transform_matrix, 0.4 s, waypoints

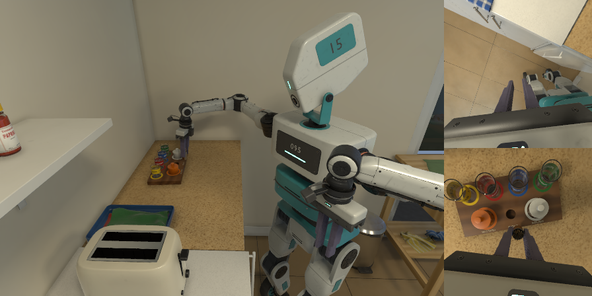R 334 -632 83, 9 -10 -99, -74 -67 0, 29. L 289 269 198, 0 0 -100, -1 -100 0, 24. Base. Camera 741 542 729, -43 -78 -45, -87 49 -3
right matrix: 0.665 -0.742 0.088 0.334 -0.735 -0.671 -0.095 -0.632 0.130 -0.002 -0.992 0.083; gripper: 0.029
left matrix: 1.000 -0.008 0.000 0.289 -0.008 -1.000 0.002 0.269 0.000 -0.002 -1.000 0.198; gripper: 0.024
base: 0.000 0.000 0.000

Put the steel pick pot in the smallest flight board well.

right matrix: 0.708 -0.699 0.098 0.382 -0.693 -0.715 -0.094 -0.643 0.136 -0.002 -0.991 0.072; gripper: 0.027
left matrix: 1.000 -0.008 -0.001 0.289 -0.008 -1.000 0.002 0.269 -0.001 -0.002 -1.000 0.198
